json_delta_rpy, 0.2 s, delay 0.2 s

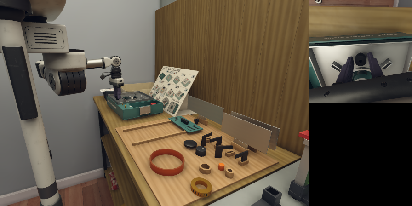R 562 317 941, 0 0 -100, -7 100 0, 33. Base. Camera 139 -685 1217, 56 78 -29, 81 -58 1

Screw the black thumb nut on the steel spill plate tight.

{"arm": {"position": {"x": 0.3, "y": 0.4, "z": -0.2}, "rotation": {"roll": 0.0, "pitch": 0.0, "yaw": 16.0}, "grip": 0.28}}
